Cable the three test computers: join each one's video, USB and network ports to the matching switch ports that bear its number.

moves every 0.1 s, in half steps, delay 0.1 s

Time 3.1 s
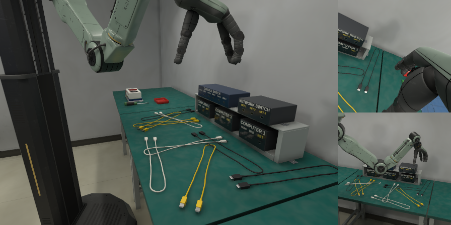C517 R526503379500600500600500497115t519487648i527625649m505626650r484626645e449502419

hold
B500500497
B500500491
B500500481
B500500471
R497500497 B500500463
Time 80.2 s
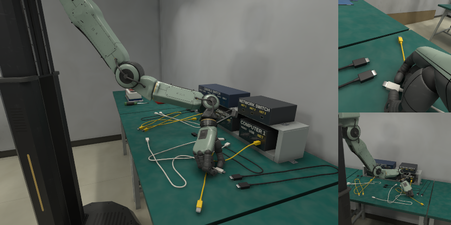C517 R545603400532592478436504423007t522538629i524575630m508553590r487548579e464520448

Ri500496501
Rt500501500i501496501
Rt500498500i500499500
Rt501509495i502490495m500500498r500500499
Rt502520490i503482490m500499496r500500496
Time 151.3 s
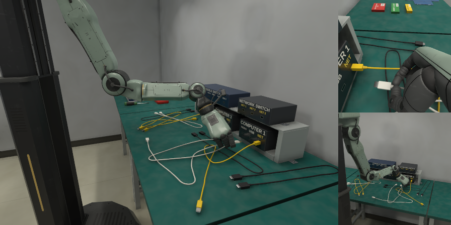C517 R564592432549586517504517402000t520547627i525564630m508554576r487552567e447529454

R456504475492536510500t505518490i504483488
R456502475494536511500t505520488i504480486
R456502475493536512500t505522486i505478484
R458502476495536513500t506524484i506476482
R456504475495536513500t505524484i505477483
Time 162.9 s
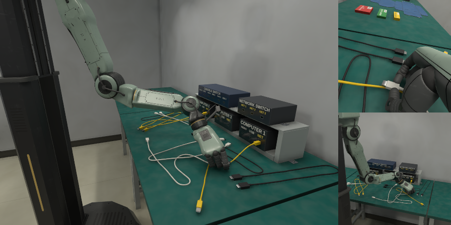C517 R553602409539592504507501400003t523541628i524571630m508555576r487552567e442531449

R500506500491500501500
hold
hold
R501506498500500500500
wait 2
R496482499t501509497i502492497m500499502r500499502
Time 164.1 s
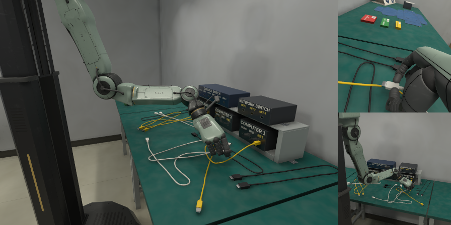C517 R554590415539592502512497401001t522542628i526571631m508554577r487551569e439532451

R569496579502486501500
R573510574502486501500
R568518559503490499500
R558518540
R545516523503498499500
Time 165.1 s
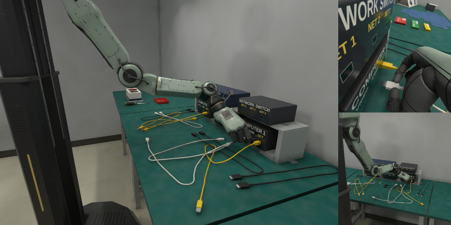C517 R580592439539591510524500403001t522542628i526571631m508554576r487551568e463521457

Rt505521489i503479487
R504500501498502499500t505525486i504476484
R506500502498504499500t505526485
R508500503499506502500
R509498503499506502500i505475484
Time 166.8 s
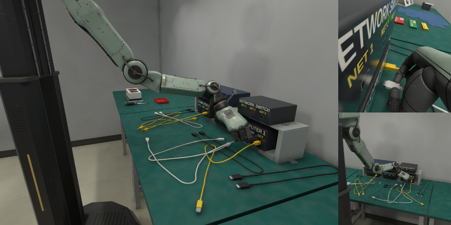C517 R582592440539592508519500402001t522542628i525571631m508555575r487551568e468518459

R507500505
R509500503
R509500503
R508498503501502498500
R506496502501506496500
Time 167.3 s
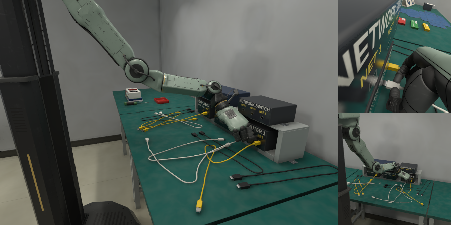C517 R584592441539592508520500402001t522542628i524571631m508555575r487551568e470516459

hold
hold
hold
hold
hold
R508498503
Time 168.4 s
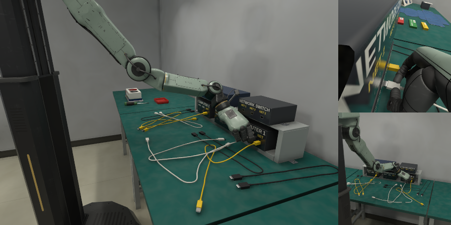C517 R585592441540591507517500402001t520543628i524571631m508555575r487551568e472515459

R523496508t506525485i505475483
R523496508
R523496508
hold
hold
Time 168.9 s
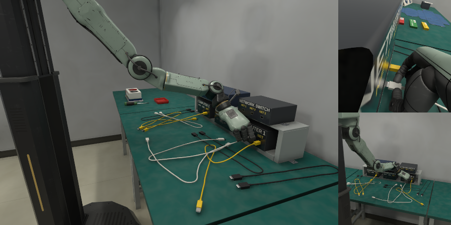C517 R586592441540591508517501401000t517543627i525571631m508555575r487551568e473514459

R519498507499498497500
R520500509
R520498509499500496500
hold
R520496509499498496500
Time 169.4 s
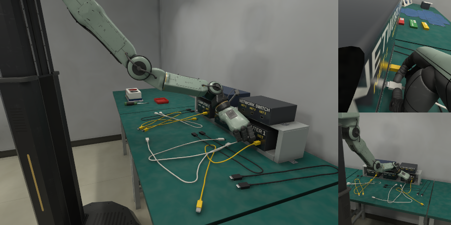C517 R586592441542590508517500401000t517544627i525571631m508555575r487551568e473514460

R522496510499498496500
R523494508
hold
R523496506
hold
R523496508
hold
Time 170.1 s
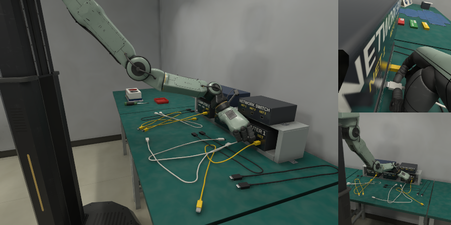C517 R586592441544590508517500401000t517544627i524571631m508555575r487551568e472515459

hold
R522496510499500497500
R524496511497502497500
R524496509495502496500
R519498507496502499500
R512498507498502499500
R512496507501502498500
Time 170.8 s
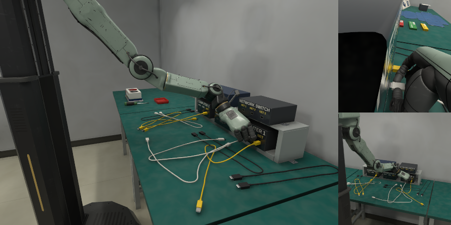C517 R588592441546589505515498401000t517544627i525570630m508555575r487551568e474513460

hold
R512496507500500500500
hold
hold
R512496507501498496500
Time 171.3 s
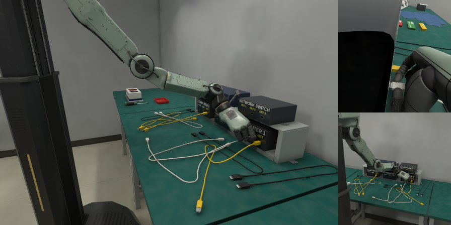C517 R588592441546589504513498401000t516544626i525570630m508555575r487551568e475513461

R512496507502498490500
R512496507502498488500
R514496507502500490500
R516496508
R520496509
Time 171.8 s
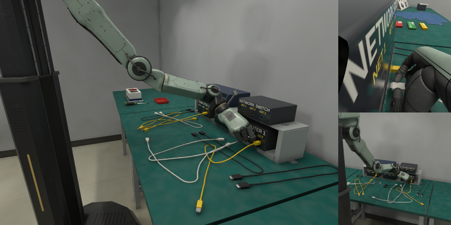C517 R588592441552585505513498401000t516544626i525570630m508555575r487551568e472515461

R522496510501498498500
R524496511
R524496511
R524496511
hold
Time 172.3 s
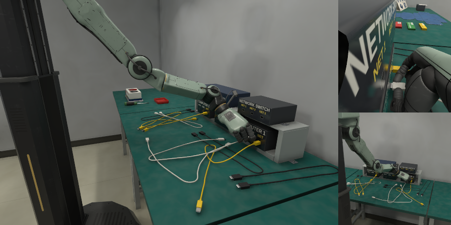C517 R589592442553585504512498401000t516545626i525570630m508555575r487551568e473514461

hold
R526494512
hold
hold
R525492513
hold
R525490513
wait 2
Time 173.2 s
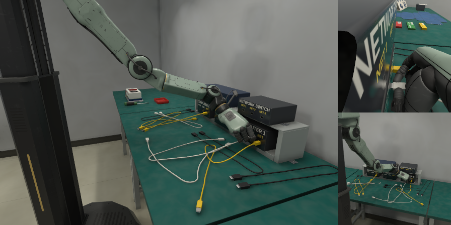C517 R589592442553585505512498401000t515545626i525571630m508555575r487551568e473514461

hold
R523492513501492498500
R523492513501490498500
R523492513500488500500
R523492513500488500500
R523492513501488498500
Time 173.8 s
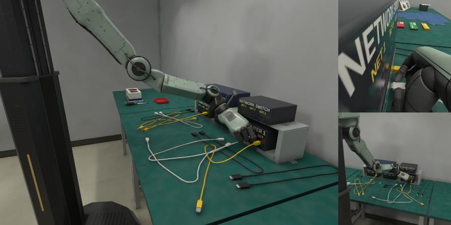C517 R589592442552585507516498401000t515545626i525571630m508555575r487551568e471515460

R523492513501488498500
hold
hold
hold
R520492516
R517494517
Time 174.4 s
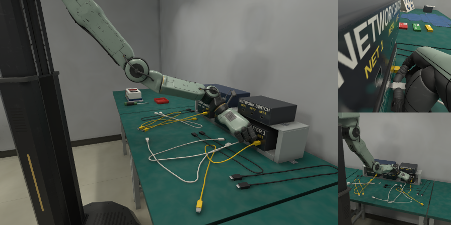C517 R589592442552585508520497402000t515545626i524571630m508555575r487551568e470516460

R515494516
R513494517
R511494517
R506496517
R505496515
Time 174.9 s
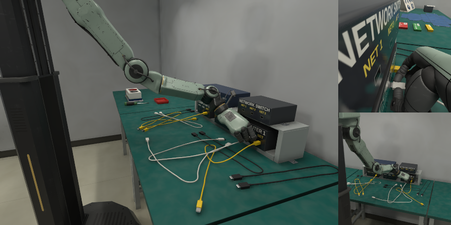C517 R589592442552585508520497402000t516545626i525572631m508555575r487551568e469517459

R503496514i505473483
R502496513
R500496513
hold
hold
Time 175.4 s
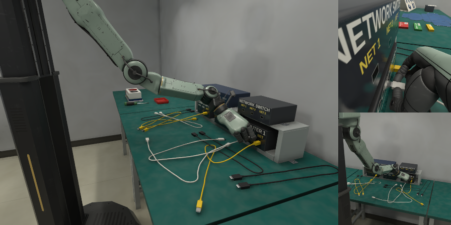C517 R588592442552585509521498402000t517545627i524572631m508555575r487551568e467518459

R500496511t508522487i505474484
Rt507518490i504477487r500501499
Rt506514493i503481490m500500499
Rt506510495i502485492
R501494509t505508497i500487494
R501494509t504507497i499488495
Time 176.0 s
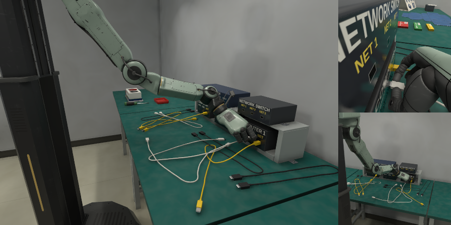C517 R588592442552585510521498402000t519544627i525572631m508555575r487552567e467518459

R497498508t503507497i502489495m500500501
R494500504t502506497i502489495
R492500504i502490495
R490500503t501506497i502490496
hold
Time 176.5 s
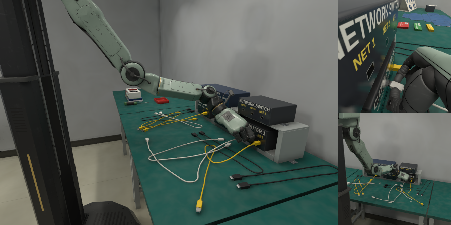C517 R587592443552585510522498402002t522542629i524573632m508555576r487552567e465520459

Rt500506497
Ri501492496
R501500498
Rt502509496i501491495m500499501r500499501
R497500503501500504500t503517491i503483490m500499503r500499503
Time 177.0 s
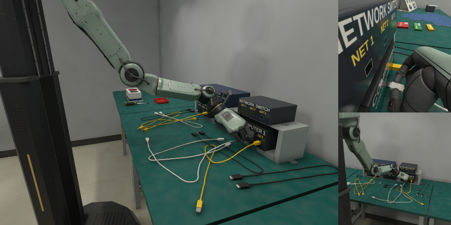C517 R586592443552585510522498403002t520542628i524571632m508555576r487552567e464520459

R493502506500500506500t505526485i505476484m500499502
R495500507498500506500t506527484i506474483r500500501
R497502508498500506500m500500499r500500499
R499500504m500501498
Rr500500499
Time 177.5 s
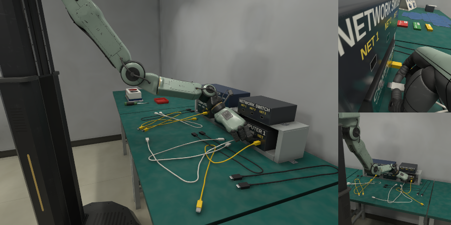C517 R585592444548587509522498403000t518543628i524570631m508553577r487551569e465520460

R502500501
R508500503
R511500504
R511500504
R511498504
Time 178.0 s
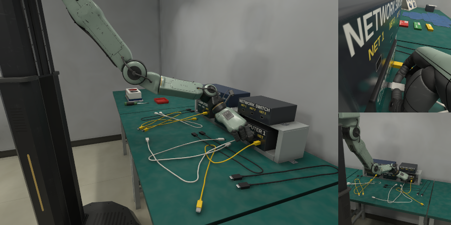C517 R586592445548587509522498402000t517543628i524570630m508554576r487551568e466519460

R513498505
R514498507
R512498507
hold
hold
R514498507t510527484i505476485r500501499
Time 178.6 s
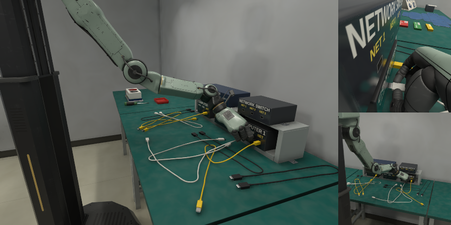C517 R586592444548587509522498402000t516543628i524570630m508554576r487551568e467518460

R518498509
R520498509
R522498510t510525486i505475484
hold
hold
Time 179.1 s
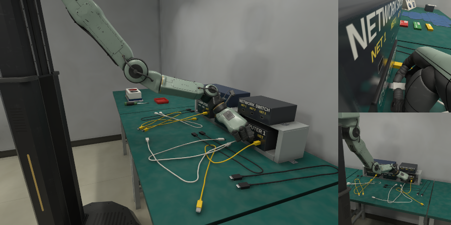C517 R587593444548587509521498402000t514544626i525570630m508554576r487552567e469517460

hold
hold
hold
R518496509
R512496507t512521490i504478486
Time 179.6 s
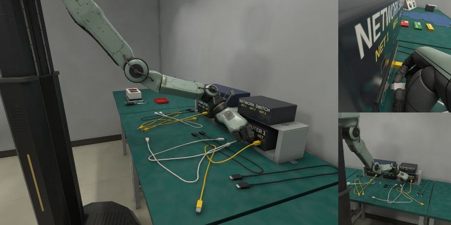C517 R587593445548587509522498402000t513545626i525569630m508554576r487552567e469517460

R497496501t512518492i504480488
R477498492499500502500t512517493i503482490
R454500475501504504500t511516493i503483490
R437498462501510504500t509516493i503483491
R436496455502516507500
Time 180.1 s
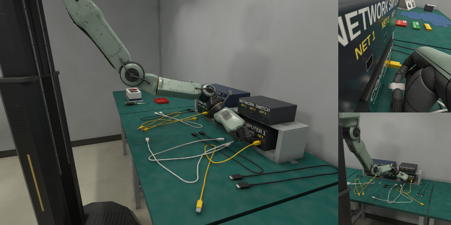C517 R582592443547588509521498402000t516543627i525570631m508554576r487552567e462522459

R438496454500520511500t507515493i502484491
R442498455502520513500
R447498457502520511500
R457498465501516509500
R472498479500510506500
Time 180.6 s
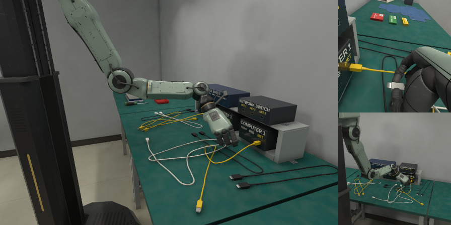C517 R565591430540592503504501400000t518543628i527570632m508554576r487552567e451527456

R486500491i501485491
R497500497499502502500t506514494
hold
hold
hold
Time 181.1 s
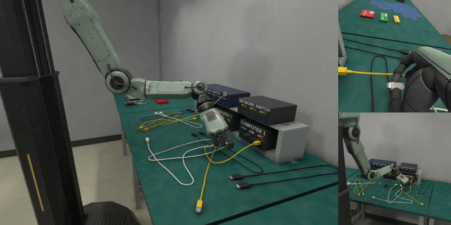C517 R561591427538593501499501400000t519543628i528570632m508554576r487552567e450528455

hold
hold
hold
hold
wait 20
R508506503502494501500
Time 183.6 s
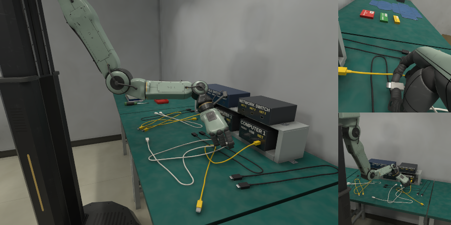C517 R561591427537593501499501400000t519543628i528570632m508554576r487552567e450528455

R515516506502486501500t505513494i499487492
R521526506501482503500t505512495
R521534506501480503500i499488493
R515534506502486501500t505511495
R506530502502494501500
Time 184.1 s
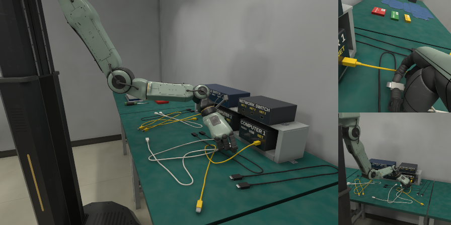C517 R565597428535593506511503401001t519543628i526570632m508554576r487552567e453526454

R502522501t504511495
R500516500
R500508500
Ri502488494
Rt503511496
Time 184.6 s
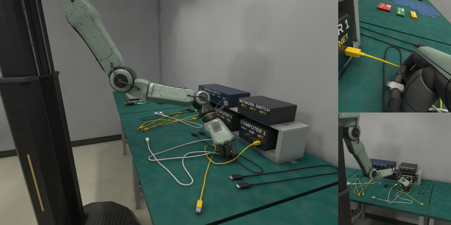C517 R566602429535593508514503401001t520542628i524570631m508554576r487552567e455525454

hold
hold
Rt503511496i502489494r500499501
Rt502505497i501495496m500499504r500498504
Rt502498499i500503498m500499507r500497509
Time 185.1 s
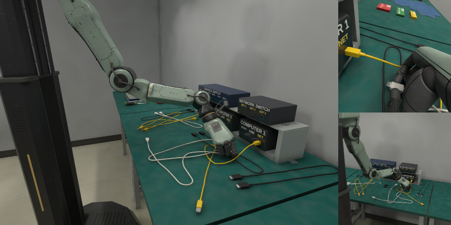C517 R566602429535593508514503401002t520541628i524570631m508554576r487552567e455526454

Rt501494500i499507499m500498510r500500508
R500500500t501495501m500499509r500499507
Ri499505501m500500506r500499505
hold
hold
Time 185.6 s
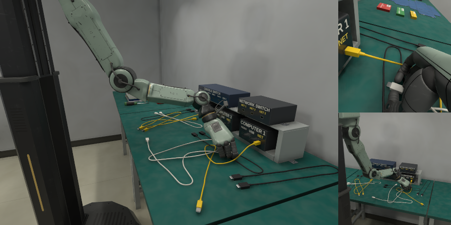C517 R565603429535593508514503401010t522536629i523577630m508552588r487549579e455526454

hold
hold
R498500499500494500500
R495498496500486500500
R491498495500478500500
R489500494500476500500i500499500
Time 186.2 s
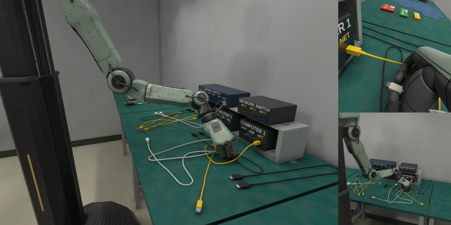C517 R565602428534593510521503402011t522536629i523579631m508553589r487549580e453527453

R491500495501480498500
R495500496501488498500
Ri500499500
hold
hold
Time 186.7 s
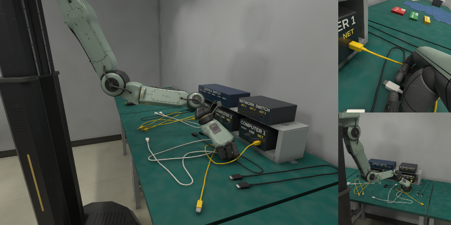C517 R563602428533593515533503406011t522535629i523577631m508553589r487549580e447529452

hold
R499502502500508500500t500501500i500498500
R499504504500514500500t500505500i501495500
R501504503500510500500i501495500
Ri501494500
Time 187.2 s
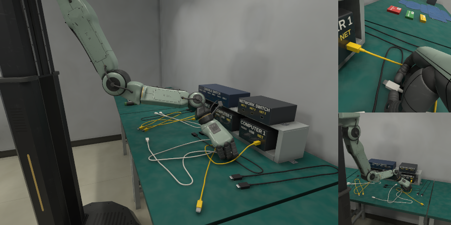C517 R563602428534593513527503404007t522538629i524575631m508553589r487549580e448528452

Ri500494500
Rt500501498i500495498r500500499
R499504502t502513493i503485492m500500497r500500497
Rt503524487i505477485m500500496r500500496
Rt503526486i505476484m500500496r500500496
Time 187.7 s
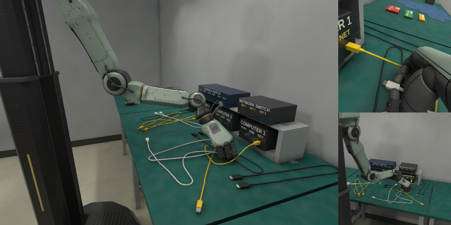C517 R563603428534593512527503404002t522540627i525570630m508553587r487549578e449528453

Rt504525486i505476484m500500496r500500497
Rt505525486m500500496r500500497
Ri505475483m500500496r500500497
Rm500500496r500501497
Rt505525486m500500496r500501497
